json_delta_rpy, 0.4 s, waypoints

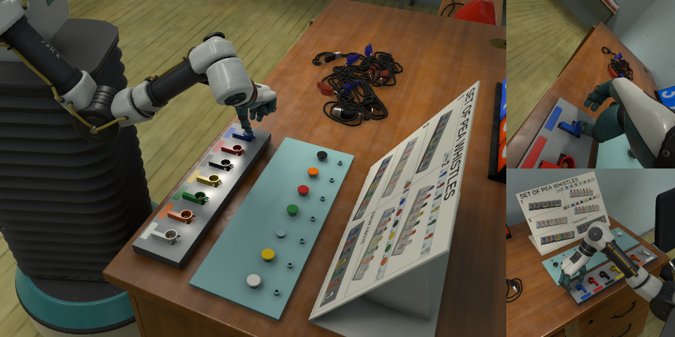R 511 -78 57, 5 13 -99, 35 92 14, 26, tips 15 27 124, 24 68 125, 6 68 125, -10 40 66, -21 39 59. Camera 570 -971 701, -5 75 -66, 100 7 0

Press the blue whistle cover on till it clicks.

{"arm": {"position": {"x": -1.2, "y": 1.5, "z": -5.1}, "rotation": {"roll": 0.5, "pitch": 0.2, "yaw": 0.1}, "grip": 0.30, "thumb": {"thumb_x": -0.3, "thumb_y": -2.4, "thumb_z": 0.8}, "index": {"index_x": 0.0, "index_y": 0.1, "index_z": 0.0}, "middle": {"middle_x": 0.0, "middle_y": 0.1, "middle_z": 0.0}, "ring": {"ring_x": -0.1, "ring_y": -0.1, "ring_z": 0.0}, "little": {"little_x": 0.4, "little_y": 0.0, "little_z": -0.1}}}
